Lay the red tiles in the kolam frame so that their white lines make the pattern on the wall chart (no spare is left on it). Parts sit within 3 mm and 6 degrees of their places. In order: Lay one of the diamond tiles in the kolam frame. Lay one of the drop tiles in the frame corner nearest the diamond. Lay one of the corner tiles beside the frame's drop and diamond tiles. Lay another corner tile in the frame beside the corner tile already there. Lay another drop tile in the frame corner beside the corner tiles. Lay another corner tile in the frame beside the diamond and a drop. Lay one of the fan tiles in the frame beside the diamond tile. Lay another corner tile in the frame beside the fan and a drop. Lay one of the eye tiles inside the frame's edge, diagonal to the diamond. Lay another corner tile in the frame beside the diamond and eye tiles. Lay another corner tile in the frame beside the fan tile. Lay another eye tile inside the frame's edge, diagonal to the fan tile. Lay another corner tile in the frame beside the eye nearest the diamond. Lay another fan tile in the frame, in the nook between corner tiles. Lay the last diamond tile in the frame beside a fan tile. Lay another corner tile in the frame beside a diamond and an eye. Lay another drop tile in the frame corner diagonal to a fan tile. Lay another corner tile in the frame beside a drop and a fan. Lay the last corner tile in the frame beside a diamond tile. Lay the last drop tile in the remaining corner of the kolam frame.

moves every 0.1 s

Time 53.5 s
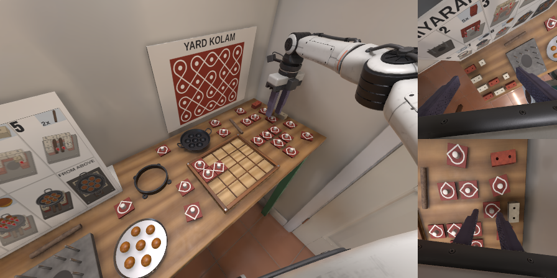C545 R573599389499600499590501543040e581527315 L386552248500600500596500527128e384500175 E484545

R504516506501497499500
R501509503
hold
hold
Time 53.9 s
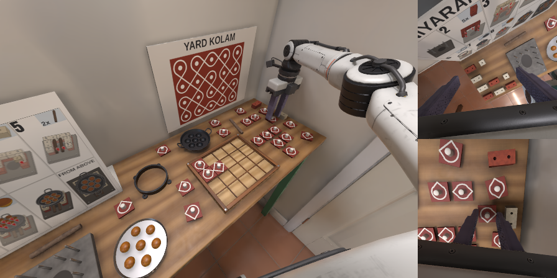C545 R574604391499600500589501546040e578531316 L386552248500600500596500527128e384500175 E484545

R500500500
hold
hold
R500502500500500500460
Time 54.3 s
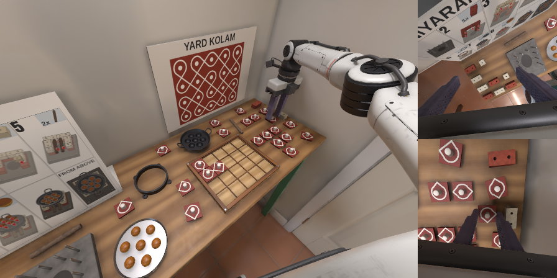C545 R574604391500600500589500546040e578531316 L386552248500600500596500527128e384500175 E484545

R500504500
R500504500
hold
hold
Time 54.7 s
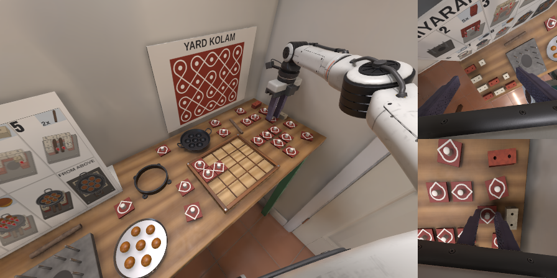C545 R575605391500600500589500546021e578531316 L386552248500600500596500527128e384500175 E484545

hold
hold
hold
R499489499
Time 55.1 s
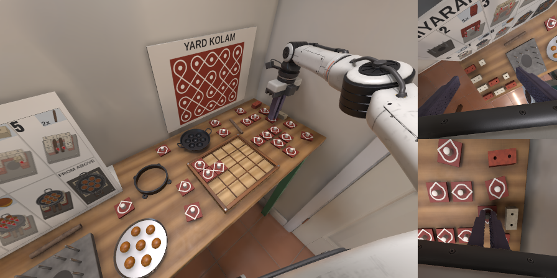C545 R574605391500600500589500546010e578531316 L386552248500600500596500527128e384500175 E484545

R497479496
R491476488
R484479480
R478483472e530477487
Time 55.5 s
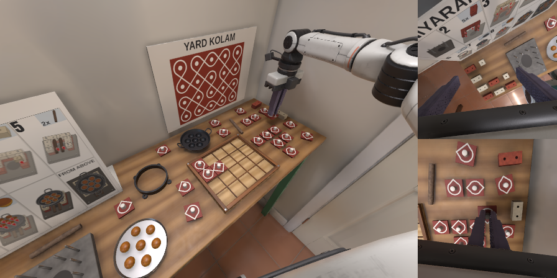C545 R571596386500600501589499546010e588523313 L386552248500600500596500527128e384500175 E484545

R471490463e527478486
R466496457
R465499455
R466500455
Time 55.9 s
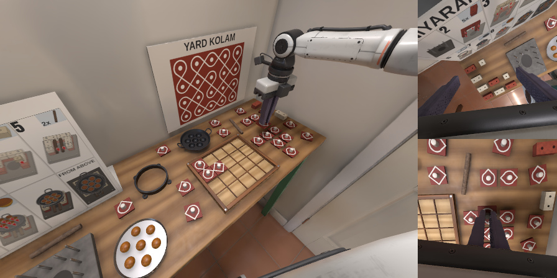C545 R557593369500600501589499546010e599516306 L386552248500600500596500527128e384500175 E484545

R465500456
R465500456e501491497
R465500456
R465500456
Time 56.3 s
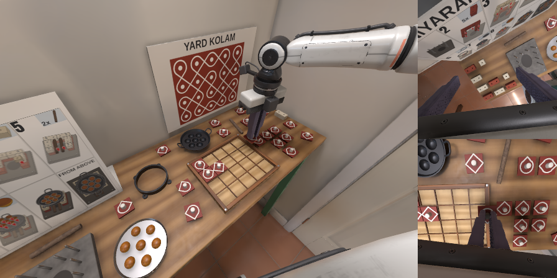C545 R540593347500600501589499546010e601513304 L386552248500600500596500527128e384500175 E484545

R465500456
R465501456
R464501456e482491506
R465500456e478490507
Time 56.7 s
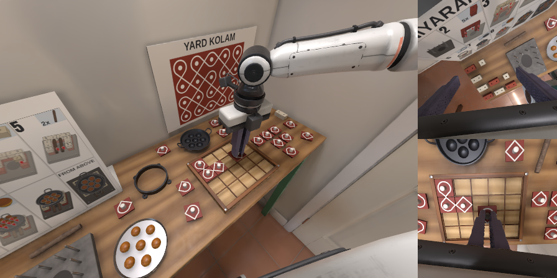C545 R526593330500600501589499546010e596509306 L386552248500600500596500527128e384500175 E484545

R466501456e475492508
R468504460e474494508
R473508466e474498508
R480512475e479501507
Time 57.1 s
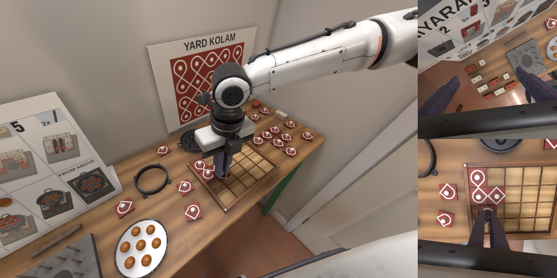C545 R512596311500600501589499546010e585507310 L386552248500600500596500527128e384500175 E484545

R488514485e486503505
R495511493
R499505498
R500501500
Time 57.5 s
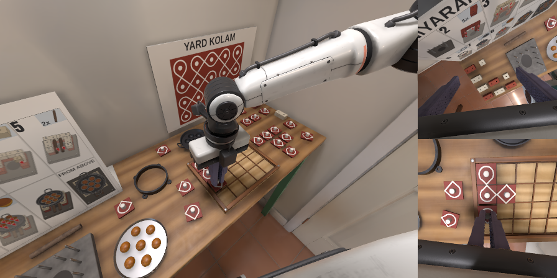C545 R509600308500600500589500546010e581508311 L386552248500600500596500527128e384500175 E484545

hold
hold
R500502501
R500507501
R500509500
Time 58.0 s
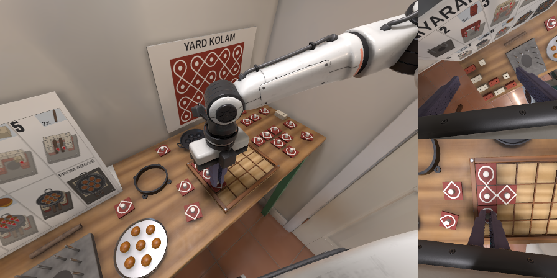C545 R509602309500600500589500546010e580509311 L386552248500600500596500527128e384500175 E484545

R500508500
R500505500
R500502500
R500501500
hold
R500501500500500500530
hold
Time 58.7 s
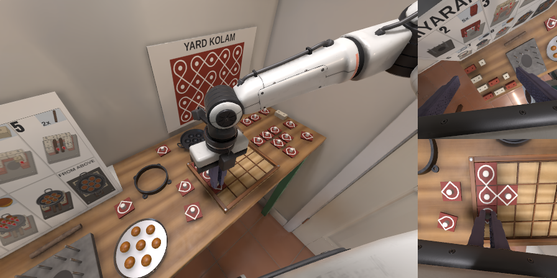C545 R509603309500600500589500546010e580510312 L386552248500600500596500527128e384500175 E484545

hold
hold
hold
hold
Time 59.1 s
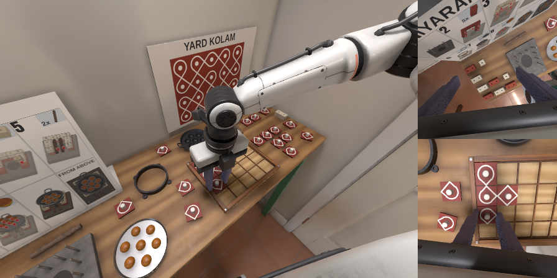C545 R509604309500600500589500546040e580510312 L386552248500600500596500527128e384500175 E484545

hold
R501494501500497500500
R503485504500492500500
R511481512500488500500
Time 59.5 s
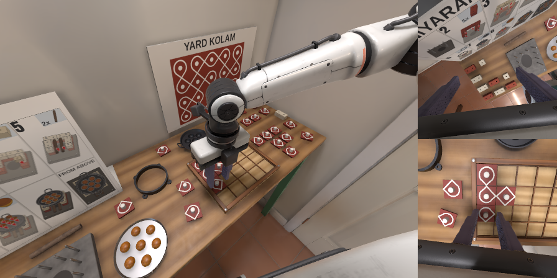C545 R511599310500600500585500553040e581509311 L386552248500600500596500527128e384500175 E484545

R522484521499485499500
R530489530500483499500
R535495535500482500500e531505489
R537498537500481500500e529507489
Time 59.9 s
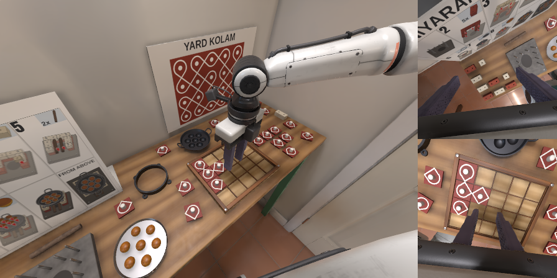C545 R524595324500600500568501573040e594510307 L386552248500600500596500527128e384500175 E484545

R537499538500480500500e525509490
R538501538500480499500e521509491
R538501538501480499500e517508492
R537500538501481499500e514507493
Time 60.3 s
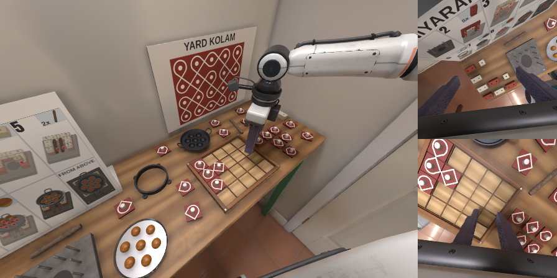C545 R541595340500600500544501590040e604514303 L386552248500600500596500527128e384500175 E484545

R537500538501481499500e510507495
R537500538501480500500e507507497
R537500538501480500500e504506499
R537501538501480499500e500507502
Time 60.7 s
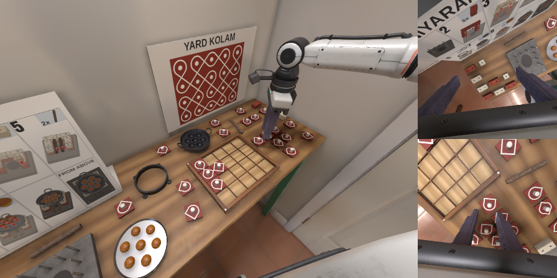C545 R557595357500600499516501599040e607517302 L386552248500600500596500527128e384500175 E484545

R537502538501480499500e496505504
R533507534501481500500
R528512529501482500500
R519517520501485499500
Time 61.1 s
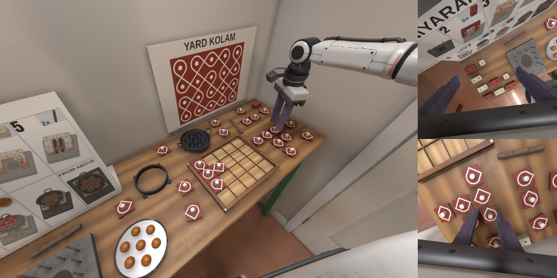C545 R571599370499600499488501599040e605521304 L386552248500600500596500527128e384500175 E484545

R508519510501488499500
R502514504501492499500
hold
hold
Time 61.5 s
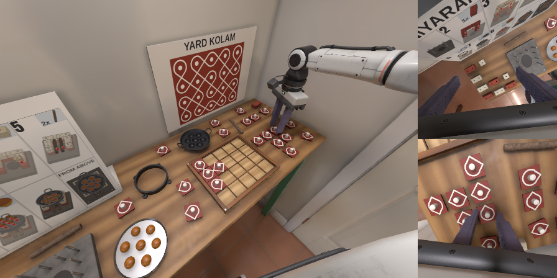C545 R572604372500600499478501598040e603524305 L386552248500600500596500527128e384500175 E484545

hold
hold
R499503500500500500460
R499505500
hold
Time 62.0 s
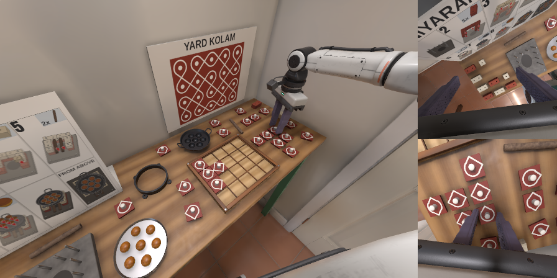C545 R572605372501600500479500598040e603524305 L386552248500600500596500527128e384500175 E484545

hold
hold
hold
hold
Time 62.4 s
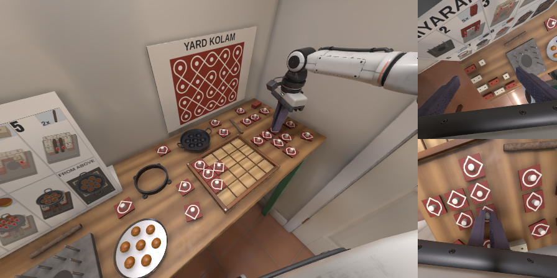C545 R572605372501600500479500598010e603524305 L386552248500600500596500527128e384500175 E484545

hold
R499491499500504500500
R498482497500508500500
R492476490500512501500
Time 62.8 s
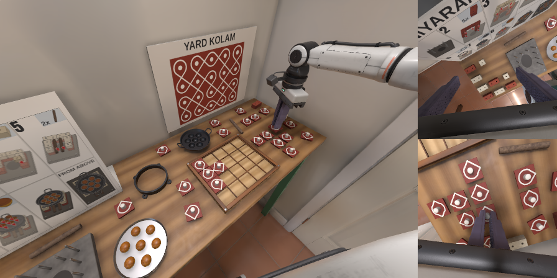C545 R571600371500600500487500599010e604523305 L386552248500600500596500527128e384500175 E484545

R485477480500515500500e509485491
R479482473500518500500
R476489468499519500500
R475495466499519500500
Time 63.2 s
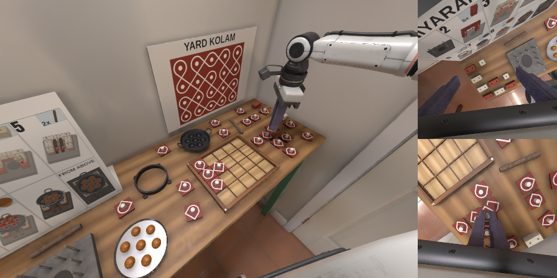C545 R562593359501600501514499599010e608518301 L386552248500600500596500527128e384500175 E484545

R474499466499519500500
R474500466499520501500
R473500466499520501500e500494498
R473500466499519501500e497492500
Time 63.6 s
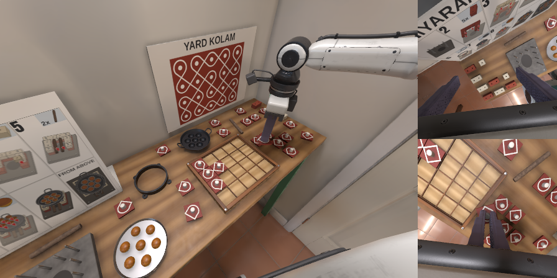C545 R550593344500600501542499591010e610516299 L386551248500600500596500527128e384500175 E484545

R474500466499519500500
R474500466499520500500
R474500466499520501500
R474500467499519501500
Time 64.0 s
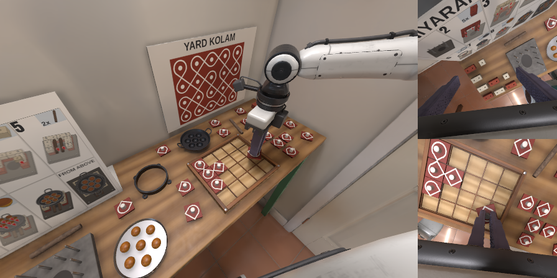C545 R539593329500600500567500574010e607513300 L386552248500600500596500527128e384500175 E484545

R473500467500519500500e486491507
R473500466500520500500e484488507
R474500466499520501500e482489507
R474501466499519501500
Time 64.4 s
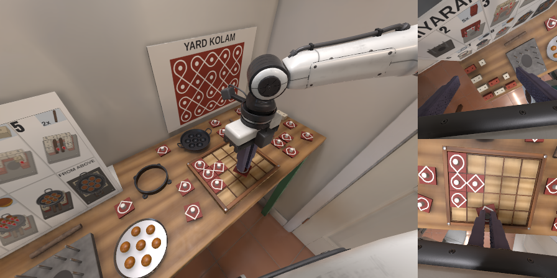C545 R527593314500600501586499551010e600509303 L386552248500600500596500527128e384500175 E484545

R474503466499519500500
R476506469499518500500
R480510473499516501500
R486513482500513501500
